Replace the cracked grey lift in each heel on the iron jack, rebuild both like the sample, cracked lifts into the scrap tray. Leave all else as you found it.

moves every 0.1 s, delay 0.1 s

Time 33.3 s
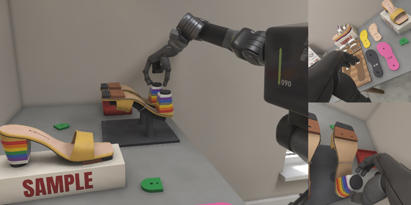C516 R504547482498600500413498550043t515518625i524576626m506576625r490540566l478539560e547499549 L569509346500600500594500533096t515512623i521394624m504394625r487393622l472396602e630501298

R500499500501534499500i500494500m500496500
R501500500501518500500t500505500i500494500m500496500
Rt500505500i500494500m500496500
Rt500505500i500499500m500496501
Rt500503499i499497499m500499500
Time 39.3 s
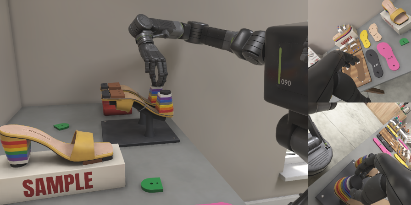C516 R504546482501600497548497412033t516522625i524570625m506570625r491540558l478540552e548503551 L569509346500600500594500533096t515512623i521394624m504394625r487393622l472396602e632500299

Rt499495500i500505500m500505500r500500501l501500501
Rr499499502l500500503
Ri500503500r499501505
Rr499500504l500499502
R501500500500506500500r500499503l500500502
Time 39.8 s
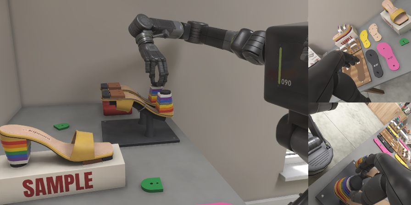C516 R504546482501600498548497412043t515518625i524575625m506575625r490540562l478540556e548503550 L569509346500600500594500533096t515512623i521394624m504394625r487393622l472396602e632500299

R501500500500519500500r500500502
R501499501501534500500r500500502l500500502
R501499501500548500500r500500502
R501499500500554500500m501500500r500500502l501500502
R501498500499554500500
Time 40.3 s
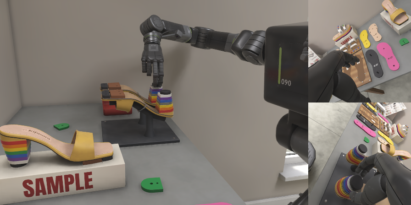C516 R504547482500600498486498401043t515517625i524575625m506575625r490540565l478540558e560512559 L569509346500600500594500533096t515512623i521394624m504394625r487393622l472396602e632500299

R500498499500551500500l501500501
R500499499500550500500l500499501
R500500499500551500500
R500499499500551500500
R499499499500551500500
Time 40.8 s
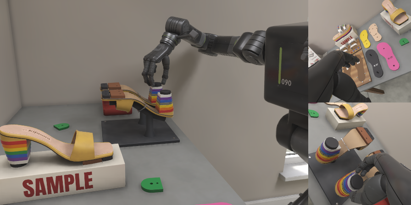C516 R505547482498600499413498450043t515517625i524575625m507575625r490540566l478539560e565516561 L569509346500600500594500533096t515512623i521394624m504394625r487393622l472396602e632500299

R499499499500552500500
R499499499500553500500e464463479
R499499499500554500500t500505500i500496500m500496500
R498498501501557500500t500506500m500495500
R500500499500554499500t500506500i500496500m500495500e458459456
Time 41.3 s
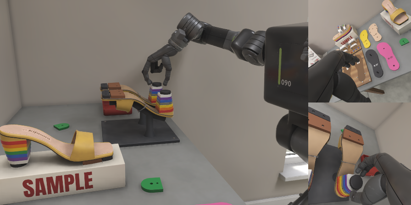C516 R504546482498600500405498532039t515520625i524573625m507573625r490540566l478539560e552503553 L569509346500600500594500533096t515512623i521394624m504394625r487393622l472396602e631501299

R500500499500547499500t500505500i500496500m500495500
R500499500501529500500t500505500i500496500m500495500
R500499501501500500500t500501500i500496500m499500500
R501499501500473499500t501503499i499500500m499498499
R501500501499454499500t501507498i499499499m500496498r500501499l501500499
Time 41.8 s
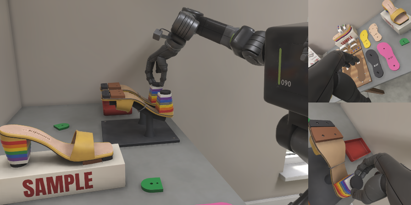C516 R504547482499600501423498564031t515524625i524569625m506570625r490540566l478539560e541493542 L569509346500600500594500533096t515512623i521394624m504394625r487393622l472396602e631501299

R501500501500446500500t501512497i499496499m500494498r500500497l501500497
R501499501500445501500t500512497i500494499
R500499500500446501500r500500497l501500497
R500499500499447500500t499511498r500500497l501500497
R500499500499449500500r500500497
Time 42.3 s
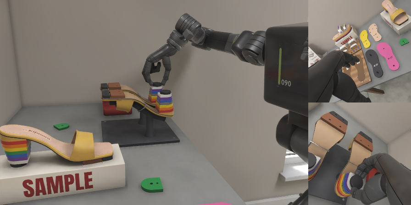C516 R504547482499600500403499474029t516526624i524569625m506569625r490540562l479539556e561513559 L569509346500600500594500533096t515512623i521394624m504394625r487393622l472396602e631501299

R500500500499449501500
R500500500500449501500r500500497l500500498
R500499500500449501500
R500499499500449500500
R500500499500447500500t499511497r500501498l500501499
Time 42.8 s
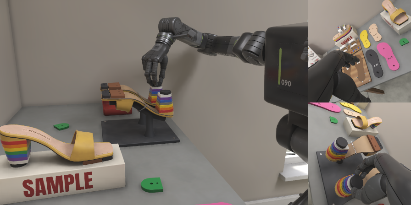C516 R504546482499600498452498412029t515526625i524569625m506569625r491540559l479539553e566517561 L569509346500600500594500533096t515512623i521394624m504394625r487393622l472396602e631501299

R500500499500445500500e470474485 Le500500501
R500499499499445500500t499507498i499497499m500496499r500501499
R500499499499453501500t500502500i500499500m500499500r500499501l500499500e470472479
R500500499500468500500t501500500i500501500m500501500l500499501
R500499499501497500500t500499500i500502500m500502500
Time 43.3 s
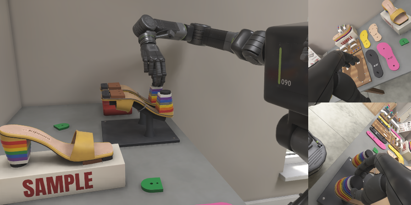C516 R504547482501600497537497407030t515524625i524569625m506569625r491540558l479539552e551505553 L569509346500600500594500533096t515512623i521394624m504394625r487393622l472396602e631501299

R501500500501524500500t500499500i500503500m500503500
R502499501500544501500t499498500i500503500m500503500
R502498501500553501500t500494500i500505500m500506500r500500502l501500502
R501498500500555500500t500495500m500504500l501499502
R501499499499553500500r499501504l500501504
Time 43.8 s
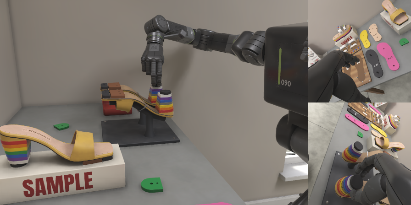C516 R504547483500600499481498402040t515519625i524574625m506575625r491539559l479539554e559512558 L569509346500600500594500533096t515512623i521394624m504394625r487393622l472396602e631501298

R500499498499551500500r499501504l500500503
R500499498500551500500r500500502l500500503
R500499499500551500500r500500502
R499499499500551500500r500500502l500500502
R499499499500551500500
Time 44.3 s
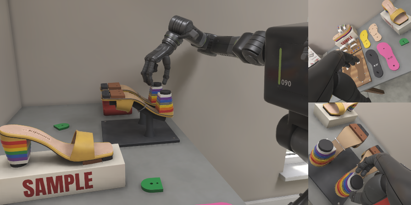C516 R505547482498600499411498455043t515517625i524576625m506576625r490540564l479539558e566517561 L569509346500600500594500533096t515512623i521394624m504394625r487393622l472396602e631501298

R499499499500552500500r500500502e465463480
R499499499500553500500
R499499500501556500500
R500501500501556499500t500504500i500497500m500497500e455459456
R499499500501550499500t500506500i500495500m500495500
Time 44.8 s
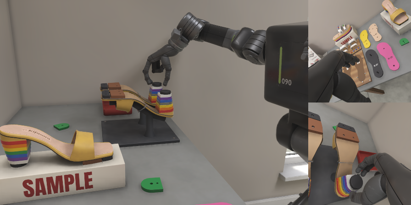C516 R504546482498600500411498546043t515517625i524575625m506576625r490540566l478539560e548500550 L569509346500600500594500533096t515512623i521394624m504394625r487393622l472396602e632500299

R499498500501539499500
R500499500500521499500t500505500i500495500m500495500
R501500501t500505500i500495500m500495500
R501499502500501500500t500505500i500495500m501500500
R501499501t500503499i500499500m500499500
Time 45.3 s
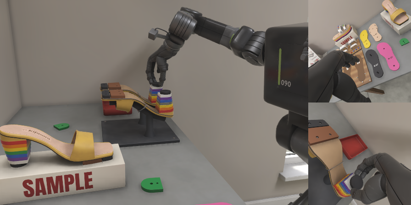C516 R504546482499600501440498580030t515524625i524568626m506570626r490540566l478539560e537491537 L569509346500600500594500533096t515512623i521394624m504394625r487393622l472396602e631501299

Rt500507498i499498499m500497499r500501498l501500499
R501500500500497500500t500511497i499496499m500495498r500500497l501500497
R501500501500485500500t500508498i499496499m500496499r500500497
R501499501500470500500t500508498i499495499m500496499r500500497l501500497
R501499501500456500500r500500497e531522536
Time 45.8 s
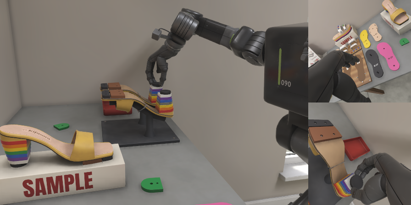C516 R504546482499600501425498566029t516525624i524569625m506569625r490540563l479539556e541494542 L569509346500600500594500533096t515512623i521394624m504394625r487393622l472396602e631501298

R501499501500448500500t500509498r500500497l501500498
R501499501500445500500t500511498i500494499m500495499r500500497l500500498
R500500501500445500500t500512497l500500498
R500499500499447501500m500494498r500501497l500501498
R500500500499448500500t499511497i499493498
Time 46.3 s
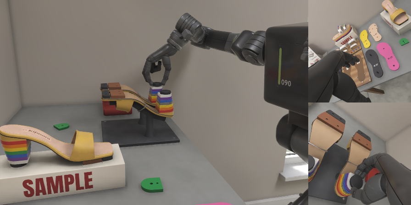C516 R504546482499600500403499478028t516526624i524569626m506569625r491540559l479539553e561513559 L569509346500600500594500533096t515512623i521394624m504394625r487393622l472396602e631501299

R500500500499449500500l500501499
R500500500499448500500
R500499500499449500500r499501499l500501499
R500499500499449500500
R500499499500449501500
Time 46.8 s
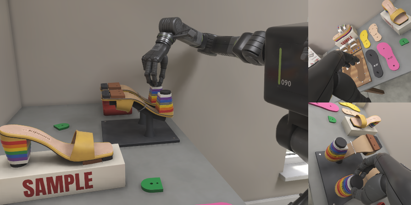C516 R504546482500600498457498410028t515526624i524568625m506569625r490541557l479541552e564516561 L569509346500600500594500533096t515512623i521394624m504394625r487393622l472396602e631501299

R500500499500446501500i499494499r500502499l500501499e472476486 Le500500501
R500499499500444500500t500509498i499496499m500496499r500501499
R500499499500450500500t500503500i500499500m500499500r500499500l500500501
R500500499499463500500t500499500i500501500m500501500r500499501l500499501
R500499499499491500500i500502500m500502500
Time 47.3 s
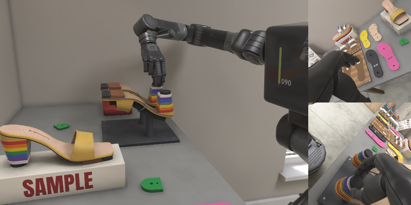C516 R504546482501600498541497409030t516524625i524569625m506569625r490541557l478541552e549505552 L569509346500600500594500533096t515512623i521394624m504394625r487393622l472396602e631501299

R501499500500520500500t499499500i500502500m500503500
R502499501501542500500t499499500i500503500m500503500
R502499500501552500500t500495500i500505500m500505500r500500501l501500501
R501499499500554501500r500498503l500500503
R501499499499552501500i500503500r500499506l500499503
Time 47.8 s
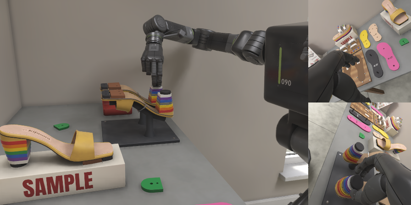C516 R504547482500600499475499403041t515519624i524574625m506575625r490541558l478541553e562514559 L569509346500600500594500533096t515512623i521394624m504394625r487393622l472396602e631501298

R500498499499551500500e518516507
R500499499500551500500r500500503l501498503
R499499499500551500500r500500502l501499503
R499498499500552500500r500500502l501499503
R500499499500551500500r500500502e475478489
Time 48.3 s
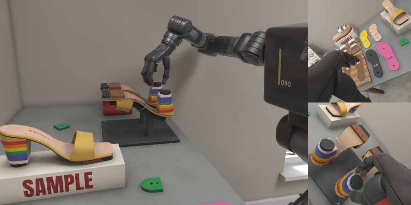C516 R504546482498600499412498452043t515518624i524575625m506576625r490540564l479539557e566517561 L569509346500600500594500533096t515512623i521394624m504394625r487393622l472396602e631501298

R500499499500552500500l500500502e467465482 Le502498501
R499499499500553500500t500503500i500498500m500498500r500500501
R498499500500556500500t500505500i500495500m500495500e455453464
R499501500500557499500t500505500
R499499500501551499500t500505500i500495500m500495500
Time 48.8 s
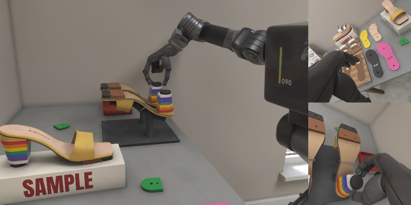C516 R504546482498600499410498543036t515521624i524572625m506572625r490540566l478539560e549501551 L569509346500600500594500533096t515512623i521394624m504394625r487393622l472396602e631501298

R500499499501539499500t500504500i500495500m500495500
R501500500501512499500t500504500i500495500m500495500e492490489
R501500501501483499500t500501500i499500500m500499500
R502499502500460499500t501505499i499498500m500497499r500500499l500501499
R502499501499448500500t501510498i499496499m500496498r500500497l501500497
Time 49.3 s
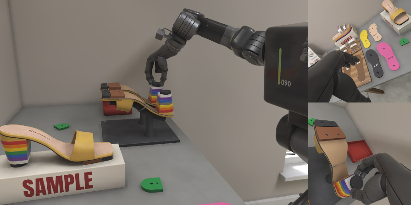C516 R504546482499600501417499555030t516524625i524569626m506569626r490540566l478539559e543495545 L569509346500600500594500533096t515512623i521394624m504394625r487393622l472396602e631501298

R501500501499445501500t500512497i499494498m500495498l501501497
R500500501500446501500t499510497r500500497
R500499500500447500500m500495498r500500497l501500498
R500499500500448500500r500500497l500500498
R500499500499448500500r500500497l500500498
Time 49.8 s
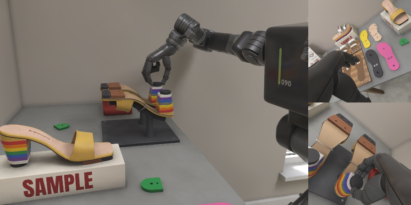C516 R504546482499600500404499473029t516526624i524569625m506569625r490540561l479539556e560512559 L569509346500600500594500533096t515512623i521394624m504394625r487393622l472396602e631501298

R500499500499448500500
R500499500499449500500r500501497l500501498
R500499500499449500500
R500499500499449501500
R500499499500447501500r500501499l500501498e474477488 Le500500501
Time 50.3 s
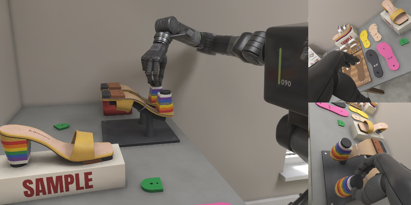C516 R504546482500600498463498407028t515526624i523569625m506569625r490541558l479541553e564516561 L569509346500600500594500533096t515512623i521394624m504394625r487393622l472396602e631501298

R500499499500445500500t499508498i500495499
R500499499500449500500t500504500i500498500m500498500l501500500e467471478
R500500499499458500500t501500500i500501500m500501500r500499501l500499501 Le502500500
R500498499499474500500t500499500i500502500m500502500
R501499499500489500500i500502500m500503500
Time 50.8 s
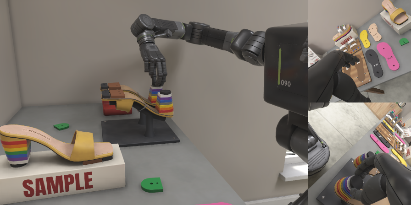C516 R504546482501600498544497410031t516524624i524569625m506569625r490541558l478541552e550504552 L569509346500600500594500533096t515512623i521394624m504394625r487393622l472396602e630501298

Rt499499500i500503500m500503500
Rt499497500i500505500m500504500l500500501
Rt499495500m500504500r500500502
Rr499501505l501499505
R500499500500504500500i500501500
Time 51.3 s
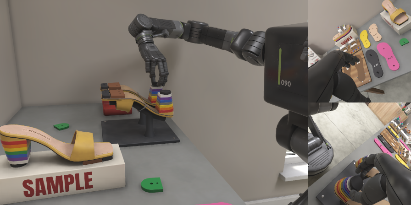C516 R504546482501600498548498413042t515518624i524575625m506575625r490540560l478540554e548503550 L569509346500600500594500533096t515512623i521394624m504394625r487393622l472396602e631501299

R500499500500517500500r500500504
R501499501500532500500r500500502l500500502
R501499501500545500500r500500502l500500502
R501499500500553500500r500500502
R501499499500554500500
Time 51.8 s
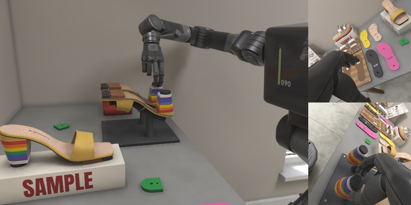C516 R504546482500600498500498400043t515517624i524575625m506576625r490541565l478539559e556509556 L569509346500600500594500533096t515512623i521394624m504394625r487393622l472396602e631501298

R501499499500552500500r500499501
R500499499500551500500
R500499499500551500500
R500499499500551500500
R500499499500552500500
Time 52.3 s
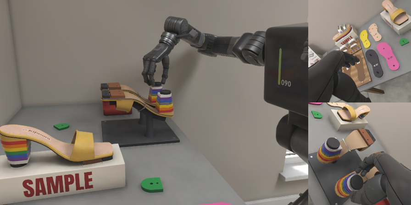C516 R504546482499600499421498439043t515517624i524575625m506576625r490540566l478539559e566518561 L569509346500600500594500533096t515512623i521394624m504394625r487393622l472396602e631501298

R499499500500552500500e475475487
R499499499500552500500e467463482
R499499499500554500500t500504500i500497500m500497500
R499499500501556500500t500505500i500496500m500496500
R499499500501556499500t500505500i500496500m500496500e456457456
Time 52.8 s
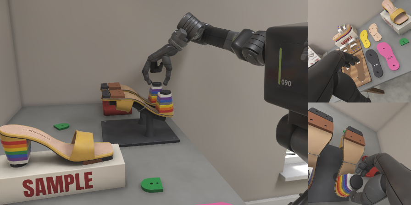C516 R504546482498600500407498537038t515520624i524573625m506573625r490540566l478539559e548500550 L569509346500600500594500533096t515512623i521394624m504394625r487393622l472396602e631501299

R499499499501549499500t500504500i500496500m500496500
R500499500501534500500t500504500i500496500m500496500
R501500500500506500500t500504500i500496500m500496500
R501500501500478499500t500504500i500501500m500501500
R501500502500457499500t500503499i499499499m500498499
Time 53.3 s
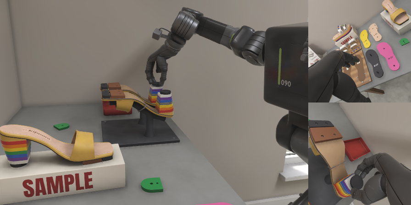C516 R504546482498600501429498571030t515524625i524569625m506570625r490540566l478539559e539491539 L569509346500600500594500533096t515512623i521394624m504394625r487393622l472396602e631501299

R501499501500448500500t500507498i499496499m500496499r500501498l501500498e540534542
R501499501500445501500t500510497i499494499m500494498r500500497
R500499501500445501500r500500497l501500497
R500500501499447500500t499510498i500494499m500494498r500500497
R500500500499448500500r500500497l500500498
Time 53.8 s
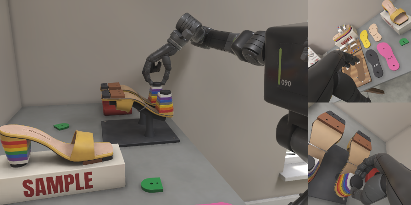C516 R504546482499600500402499479029t517526624i524569625m506569625r490540563l479539556e561512559 L569509346500600500594500533096t515512623i521394624m504394625r487393622l472396602e631501299

R500499500499448500500t498510498r500500497l500500498
R500499500499448500500
R499499500499449500500i499495499r500501497l500501498
R499500500499449501500
R499500500500449501500
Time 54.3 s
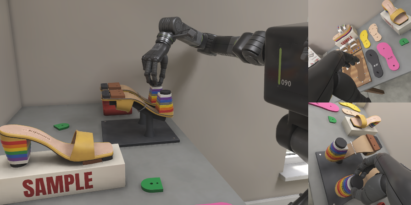C516 R504546482500600498458498409029t515525624i524568625m506569625r490541558l479540553e564516560 L569509346500600500594500533096t515512623i521394624m504394625r487393622l472396602e631501298

R500499500500446501500r500501498l500501498e472476485
R500499499500444500500t499508498i499497499m500496499
R499499499499451500500t500503500i500499500m500499500r499500500l501500500e468471478
R500500499499463500500t500499500i500501500m500501500r500499501l500499501
R500499499500491501500i500502500m500502500
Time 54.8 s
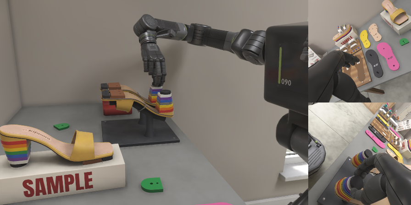C516 R504546482501600497540497408031t516524625i524569625m506570625r490541558l479541552e550504552 L569509346500600500594500533096t515512623i521394624m504394625r487393622l472396602e631501299

R501500499501519500500t499499500i500502500m500502500l500500501
R501499501501541500500t499499500i500503500m500503500
R502499501500552500500t499495500i500505500m500505500r500500502l501500501
R501499500500554500500r500499503l500500503
R501499499500553500500i500503500r500501504
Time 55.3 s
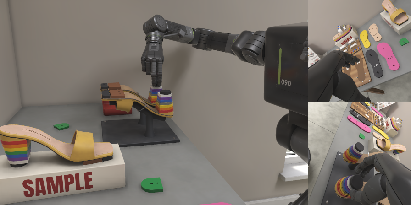C516 R504547483500600498475498403041t515519625i524574625m506575625r490540560l478540554e562514559 L569509346500600500594500533096t515512623i521394624m504394625r487393622l472396602e631501299

R500498499500551500500t500499500r500500504l500500503
R500499499500551500500r500501503
R500499499500551500500r500500502l500500502
R500499499500552500500r500500502
R499499499500552500500
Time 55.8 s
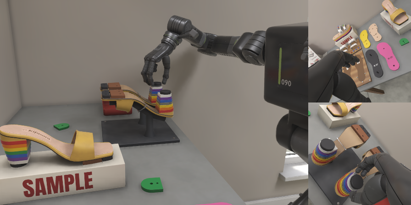C516 R505546482499600499409499460043t515518625i524575625m506576625r490541564l478540558e564515560 L569509346500600500594500533096t515512623i521394624m504394625r487393622l472396602e631501299

R499499499500552500500r500500502l501499502e467467482
R499499499500554500500
R499498499501556500500e454453464
R499500499501557500500t500503500i500498500m501498500
R499499500501551500500t500506500i500496500m501496500
